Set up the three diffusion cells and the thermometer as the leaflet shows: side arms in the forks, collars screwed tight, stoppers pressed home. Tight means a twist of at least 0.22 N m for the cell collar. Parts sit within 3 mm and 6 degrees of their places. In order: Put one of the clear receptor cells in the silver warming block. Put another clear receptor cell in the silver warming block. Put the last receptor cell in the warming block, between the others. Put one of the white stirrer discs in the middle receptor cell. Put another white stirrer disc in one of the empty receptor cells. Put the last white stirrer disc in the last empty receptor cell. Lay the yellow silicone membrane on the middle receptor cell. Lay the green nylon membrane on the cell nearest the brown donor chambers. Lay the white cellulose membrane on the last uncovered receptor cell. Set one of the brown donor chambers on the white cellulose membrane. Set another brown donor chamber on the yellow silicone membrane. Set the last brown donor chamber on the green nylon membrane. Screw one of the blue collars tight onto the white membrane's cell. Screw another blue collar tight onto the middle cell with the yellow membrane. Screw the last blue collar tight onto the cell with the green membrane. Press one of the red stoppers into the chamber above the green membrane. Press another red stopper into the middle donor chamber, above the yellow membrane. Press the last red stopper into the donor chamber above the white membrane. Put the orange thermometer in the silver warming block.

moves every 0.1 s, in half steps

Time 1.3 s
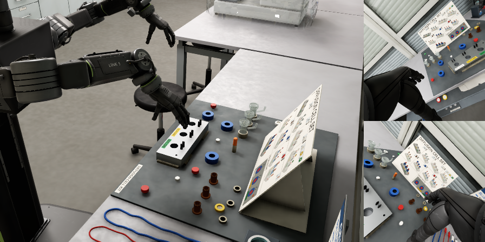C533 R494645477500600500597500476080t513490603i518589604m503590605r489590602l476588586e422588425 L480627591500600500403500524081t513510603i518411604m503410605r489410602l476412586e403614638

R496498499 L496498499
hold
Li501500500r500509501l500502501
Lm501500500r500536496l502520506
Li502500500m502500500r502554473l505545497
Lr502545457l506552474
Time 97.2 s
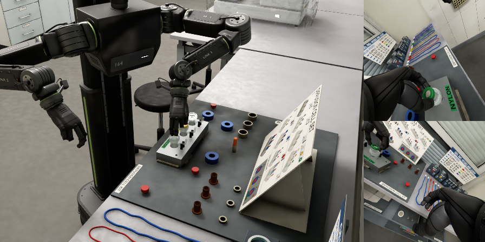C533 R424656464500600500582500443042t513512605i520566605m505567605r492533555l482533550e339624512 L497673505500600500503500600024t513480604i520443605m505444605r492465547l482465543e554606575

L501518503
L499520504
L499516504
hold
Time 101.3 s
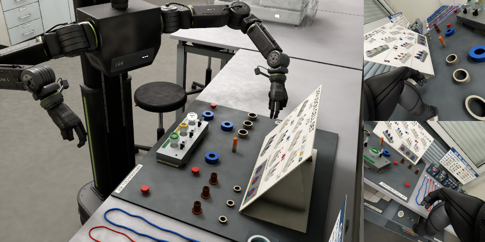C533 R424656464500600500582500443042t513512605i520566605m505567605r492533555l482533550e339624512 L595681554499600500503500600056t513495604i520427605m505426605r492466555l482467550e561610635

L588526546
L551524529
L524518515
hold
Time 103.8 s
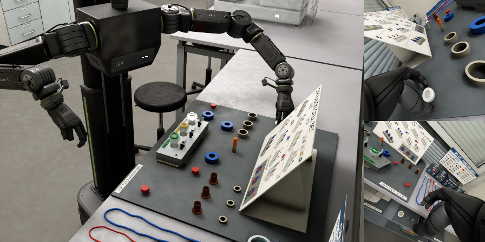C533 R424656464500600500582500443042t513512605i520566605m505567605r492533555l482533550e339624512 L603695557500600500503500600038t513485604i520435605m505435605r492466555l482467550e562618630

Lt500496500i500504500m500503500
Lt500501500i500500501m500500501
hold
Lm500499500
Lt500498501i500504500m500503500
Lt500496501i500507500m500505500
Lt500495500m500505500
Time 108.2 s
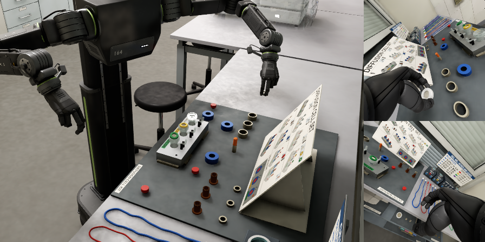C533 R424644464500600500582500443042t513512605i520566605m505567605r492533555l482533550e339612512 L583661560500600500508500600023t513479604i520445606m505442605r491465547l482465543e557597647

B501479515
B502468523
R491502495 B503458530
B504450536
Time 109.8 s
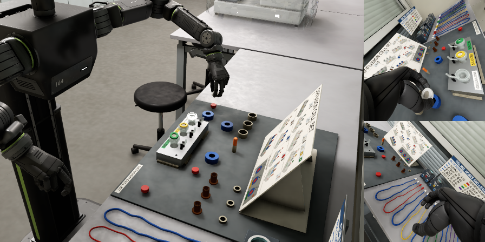C533 R430644401501600500599499483042t513512605i520566605m505567605r492533555l482533550e333612411 L534661553500600500466500594023t513479604i521445606m505442605r491465547l482465543e476597623

B501485511
hold
hold
hold
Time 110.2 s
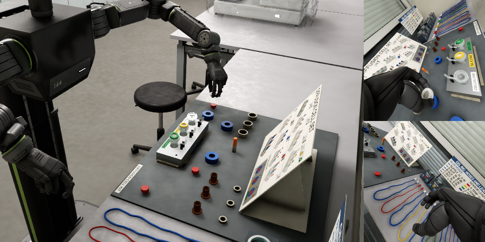C533 R431644400500600500599500484042t513512605i520566605m505567605r492533555l482533550e334612406 L533661554500600499465500594023t513479604i521445606m505442605r491465547l482465543e472597621

hold
hold
L476504485
L453514472
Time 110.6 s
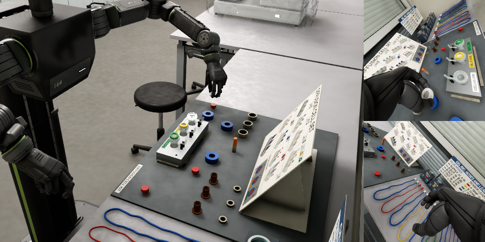C533 R431644399500600500599500484042t513512605i520566605m505567605r492533555l482533550e334612406 L532662552500600500465500594023t513479604i521445606m505442605r491465547l482465543e473597622

L422528457
L403538446500500500500i498505499m501505498
L403544444t501490498
L416546451t501488497i498507498m501506497
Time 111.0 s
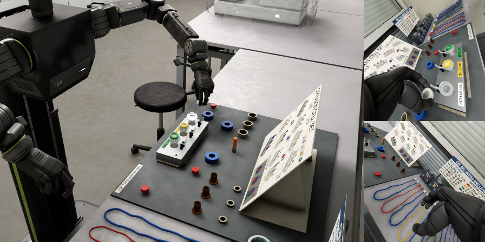C533 R431644400500600500599500484042t513512605i520566605m505567605r492533555l482533550e334612406 L519667545500600500465500594023t513479604i520445606m506443605r491465547l482465543e471599623

L442540466m500506498r500499499
L466530482
Lt500490498i499505499m500504499
L494508498500500500500t500491498i500504499
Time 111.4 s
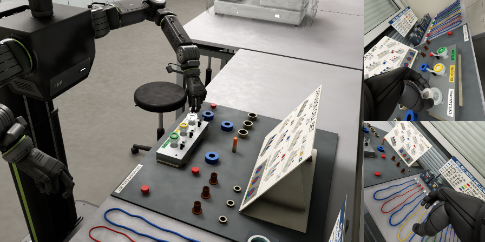C533 R431644400500600500599500484042t513512605i520566605m505567605r492533555l482533550e334612406 L514672542500600500465500594023t512479604i520445606m506443605r491464547l482465543e471600622

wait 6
L499500502
hold
hold
L499498502
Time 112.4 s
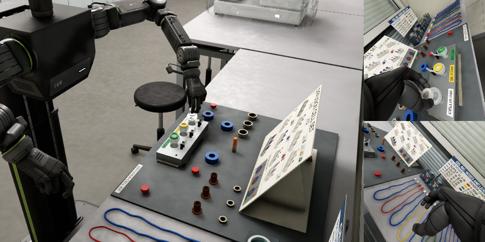C533 R431644400500600500599500484042t513512605i520566605m505567605r492533555l482533550e334612406 L514673542500600500465500594023t512479604i520446606m506442605r491464547l482465543e472600622

Lt502491498
hold
hold
L494506498
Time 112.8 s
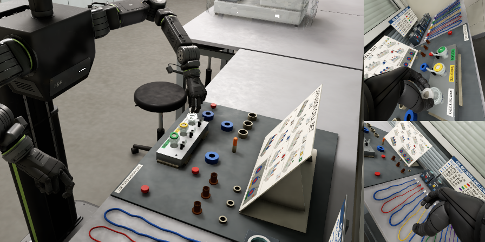C533 R431644400500600500599500484042t513512605i520566605m505567605r492533555l482533550e334612406 L514672542500600500465500594023t513479604i520445606m506443605r491464547l482465543e472600622

L489512494
L489520494
L492522497
L496518499
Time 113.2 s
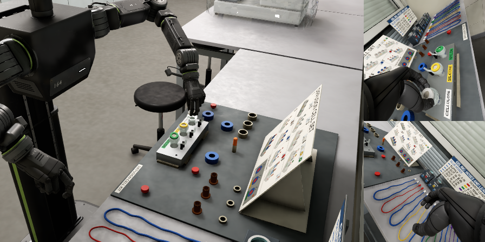C533 R431644400500600500599500484042t513512605i520566605m505567605r492533555l482533550e334612406 L513675541500600500465500594023t513479604i520445606m506443605r491464547l482465543e473600622

L497510501
hold
hold
hold
Lt500493499i499504499m500503499
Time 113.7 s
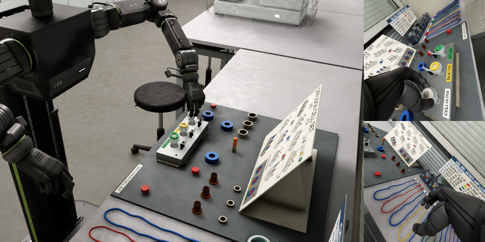C533 R431644400500600500599500484042t513512605i520566605m505567605r492533555l482533550e334612406 L513676541500600500465500594023t513479604i520445606m506443605r491464547l482465543e473600621

Lt500497500i500501500m500501500
Lt500501500i500499500m500499500
Lt500501500
Lt500502500i500498500m500498500
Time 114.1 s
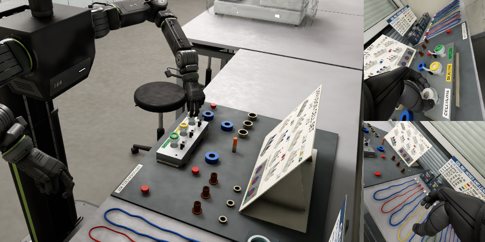C533 R431644400500600500599500484042t513512605i520566605m505567605r492533555l482533550e334612406 L513676541500600500465500594026t513481605i520444606m506441605r491464547l482465543e473600621

Lt500502500i500497500m500497500
Lt500505500i500494500m500495500r500500501l500500501
Lt500509500i500488500m500490500r500501504l500501503
Lt500507500m500493500r500501503l501502504
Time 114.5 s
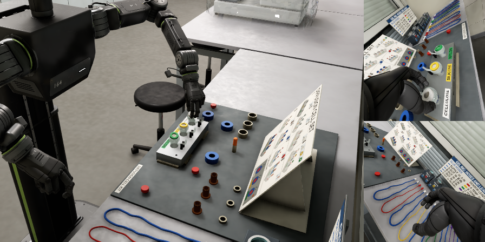C533 R431644400500600500599500484042t513512605i520566605m505567605r492533555l482533550e334612406 L513676541500600500465500594041t513488605i521435606m506434605r491465549l481465545e473600621

Lr500502505l500501503
Lr500500503
Lr500499503l500500501
L498498499r500500502l500500501
